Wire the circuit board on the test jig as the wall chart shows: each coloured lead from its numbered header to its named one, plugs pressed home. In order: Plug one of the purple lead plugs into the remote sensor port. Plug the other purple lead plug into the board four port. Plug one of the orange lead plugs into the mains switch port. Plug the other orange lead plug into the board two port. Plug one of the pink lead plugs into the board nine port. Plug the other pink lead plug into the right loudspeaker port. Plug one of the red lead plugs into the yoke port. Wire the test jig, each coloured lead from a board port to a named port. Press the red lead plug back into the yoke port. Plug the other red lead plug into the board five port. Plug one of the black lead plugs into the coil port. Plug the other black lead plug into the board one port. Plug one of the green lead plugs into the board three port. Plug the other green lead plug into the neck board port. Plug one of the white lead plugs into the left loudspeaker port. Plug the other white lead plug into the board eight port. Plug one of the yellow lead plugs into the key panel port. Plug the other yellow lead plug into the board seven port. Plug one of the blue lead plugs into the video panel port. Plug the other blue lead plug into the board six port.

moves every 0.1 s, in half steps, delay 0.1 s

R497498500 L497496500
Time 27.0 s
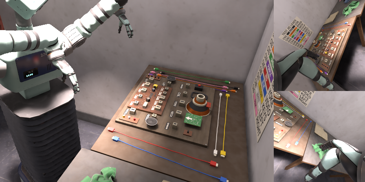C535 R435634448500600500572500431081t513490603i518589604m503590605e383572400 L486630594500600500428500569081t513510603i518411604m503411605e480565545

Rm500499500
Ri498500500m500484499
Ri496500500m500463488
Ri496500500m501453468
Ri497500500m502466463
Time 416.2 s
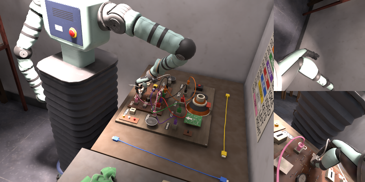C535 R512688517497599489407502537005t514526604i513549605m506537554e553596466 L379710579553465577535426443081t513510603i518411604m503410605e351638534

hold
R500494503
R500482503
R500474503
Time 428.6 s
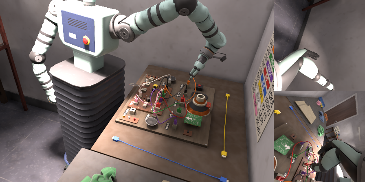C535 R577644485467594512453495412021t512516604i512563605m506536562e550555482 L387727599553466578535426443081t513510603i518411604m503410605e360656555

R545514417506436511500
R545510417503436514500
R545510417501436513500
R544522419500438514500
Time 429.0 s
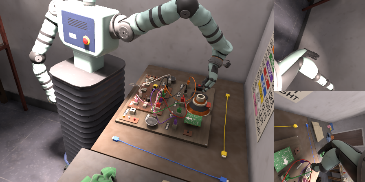C535 R586647466454589497500497400021t512516604i512563605m506536562e552558482 L387727599553466578535426443081t513510603i518411604m503410605e360656555

R542534423498438513500
R542538423496436513500t500501500
R542540423496436513500
R538546424493438513500
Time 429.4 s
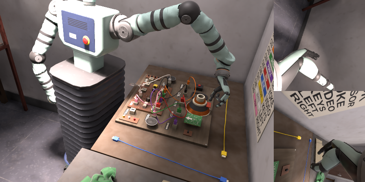C535 R596655447450583474545499411020t512516604i512563605m506536562e554565480 L387727599553466578535426443081t513510603i518411604m503410605e360656555

R536554428491438511500
R535564433490440510500
R532572435489440508500
R528582445490444507500
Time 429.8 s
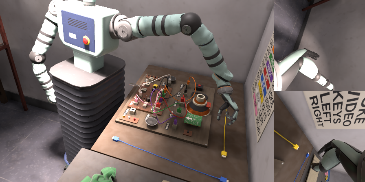C535 R604669431460575448580500439020t513517604i512563605m506536562e557577477 L387727599553466578535426443081t513510603i518411604m503410605e360656555

R520590455490450504500
R513584470491464503500
R506568486496478501500
R501544496
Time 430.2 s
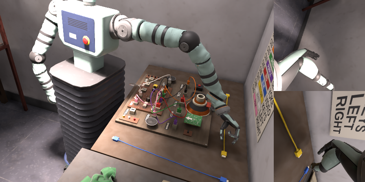C535 R607687423473571435593501463020t513517604i512563605m506536562e557594473 L387727598553466578535426443081t513510603i518411604m503410605e360656555

R499520501499496499500
R499506504
hold
hold
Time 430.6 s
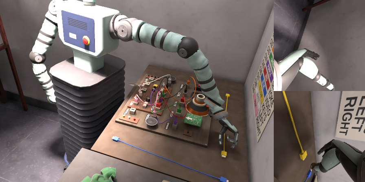C535 R607690423475571434593500464020t513517604i512563605m506536562e557597473 L387727599553466578535426443081t513510603i518411604m503410605e360656555

hold
R500526503500498500500
R503550503
R503550503
R500542503
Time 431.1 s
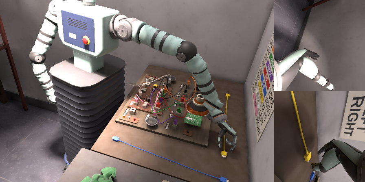C535 R608697423475571434594500465020t513517604i512563605m506536562e556606473 L387727598553466578535426443081t513510603i518411604m503410605e360656555

R500526503
R500512503
hold
Rt502500501
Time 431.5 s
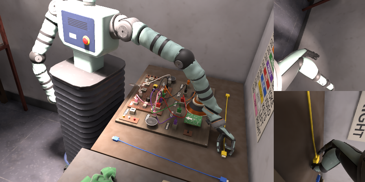C535 R608702423475570434594500465020t511517604i512563605m506536562e555611474 L387727599553466578535426443081t513510603i518411604m503410605e360656555

Ri501499501
Rt503499501
R499504501t502502500i501498500
Rt502506500i501494500
hold
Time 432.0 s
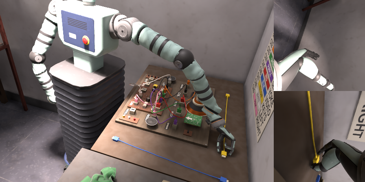C535 R608702423475570433594500465019t511517605i512562606m506536562e555611474 L387727599553466578535426443081t513510603i518411604m503410605e360656555

Rt502506500
Rt502506500i501492500
Rt502506500i501491500
Rt502506499i501490499
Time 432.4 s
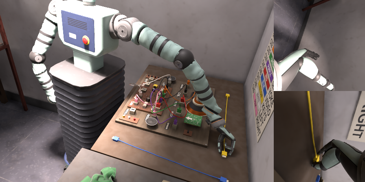C535 R608702423476570433594499465012t511523605i512560607m506536562e555611474 L387727599553466578535426443081t513510603i518411604m503410605e360656555

Rt502506500i502488499
Rt502506500i502487499
Rt501501499i501491498
Rt502506498i502487496m500500499
